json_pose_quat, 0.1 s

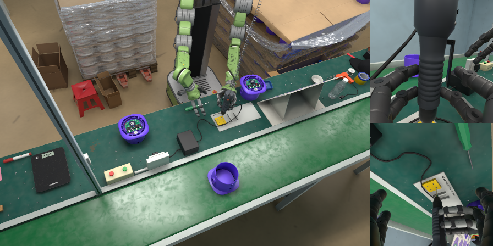R 638 -317 166, 24 46 -86, -89 46 -1, 126, tips 18 -74 147, 18 74 147, -18 74 147, -18 -74 147. L 680 -184 144, 79 -62 4, -62 -79 5, 48, tips 18 40 146, 18 -24 148, -18 -25 146, -18 19 146. Base. Camera 1423 -847 1400, -47 27 -84, 38 92 8
{"right": {"position": [0.638, -0.317, 0.166], "rotation": [0.230, -0.503, 0.822, 0.138], "gripper": 0.126, "thumb": [0.018, -0.074, 0.147], "index": [0.018, 0.074, 0.147], "middle": [-0.018, 0.074, 0.147], "ring": [-0.018, -0.074, 0.147]}, "left": {"position": [0.680, -0.184, 0.144], "rotation": [0.250, 0.660, -0.211, 0.676], "gripper": 0.048, "thumb": [0.018, 0.040, 0.146], "index": [0.018, -0.024, 0.148], "middle": [-0.018, -0.025, 0.146], "ring": [-0.018, 0.019, 0.146]}, "base": [0.000, 0.000, 0.000]}

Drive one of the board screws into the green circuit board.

{"left": {"position": [0.681, -0.184, 0.147], "rotation": [0.249, 0.661, -0.211, 0.675], "gripper": 0.033, "index": [0.018, -0.009, 0.144], "middle": [-0.018, 0.022, 0.118], "ring": [-0.018, -0.030, 0.112]}}
